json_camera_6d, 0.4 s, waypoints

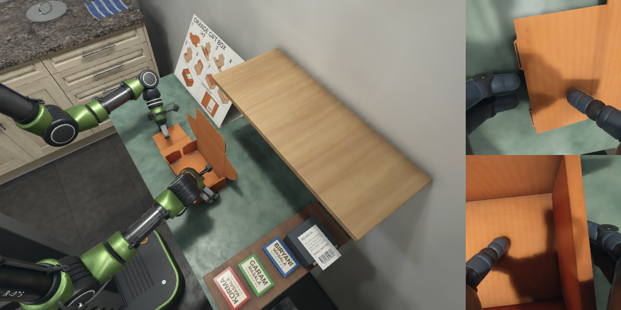R -93 121 989, 38 31 87, 56 68 -48, 80, tips 0 -49 146, 12 48 147, -12 48 147. L -285 -88 1127, 5 63 77, 40 70 -60, 46, tips 0 32 129, 12 -31 130, -12 -31 130. Base. Camera 925, 1 -53 -85
{"right": {"position": [-0.093, 0.121, 0.989], "rotation": [0.738, -0.669, -0.090, 0.555, 0.678, -0.482], "gripper": 0.080, "thumb": [0.000, -0.049, 0.146], "index": [0.012, 0.048, 0.147], "middle": [-0.012, 0.048, 0.147]}, "left": {"position": [-0.285, -0.088, 1.127], "rotation": [0.916, -0.337, 0.218, 0.398, 0.697, -0.596], "gripper": 0.046, "thumb": [0.000, 0.032, 0.129], "index": [0.012, -0.031, 0.130], "middle": [-0.012, -0.031, 0.130]}, "base": [0.000, 0.000, 0.000]}

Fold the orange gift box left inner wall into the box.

{"right": {"position": [-0.094, 0.127, 0.996], "rotation": [0.735, -0.674, -0.078, 0.553, 0.661, -0.507], "gripper": 0.085, "thumb": [0.000, -0.055, 0.146], "index": [0.012, 0.047, 0.146], "middle": [-0.012, 0.048, 0.147]}, "left": {"position": [-0.284, -0.082, 1.138], "rotation": [0.916, -0.338, 0.218, 0.399, 0.697, -0.596], "gripper": 0.046, "thumb": [0.000, 0.032, 0.129], "index": [0.012, -0.031, 0.130], "middle": [-0.012, -0.031, 0.129]}, "base": [0.000, 0.000, 0.000]}
